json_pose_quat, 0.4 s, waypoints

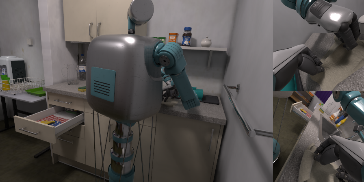R 415 -31 335, -1 2 -100, 2 100 2, 0, tips 15 42 123, 22 54 125, 4 53 124. L 531 -34 336, 0 -3 -100, 2 100 -3, 2, tips 13 -33 125, 18 -49 125, 5 -51 124. Base. Camera -669 -625 706, 76 61 -25, 64 -77 5
{"right": {"position": [0.415, -0.031, 0.335], "rotation": [0.003, -0.011, -1.000, -0.011], "gripper": 0.000, "thumb": [0.015, 0.042, 0.123], "index": [0.022, 0.054, 0.125], "middle": [0.004, 0.053, 0.124]}, "left": {"position": [0.531, -0.034, 0.336], "rotation": [0.001, 0.011, 1.000, -0.016], "gripper": 0.002, "thumb": [0.013, -0.033, 0.125], "index": [0.018, -0.049, 0.125], "middle": [0.005, -0.051, 0.124]}, "base": [0.000, 0.000, 0.000]}

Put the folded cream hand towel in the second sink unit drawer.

{"right": {"position": [0.414, -0.031, 0.317], "rotation": [0.005, -0.008, -1.000, -0.008], "thumb": [0.017, 0.058, 0.116], "index": [0.020, 0.042, 0.120], "middle": [0.004, 0.050, 0.122]}, "left": {"position": [0.531, -0.034, 0.317], "rotation": [-0.001, 0.008, 1.000, -0.012], "gripper": 0.000, "thumb": [0.017, -0.059, 0.116], "index": [0.019, -0.035, 0.119], "middle": [0.005, -0.047, 0.122]}}
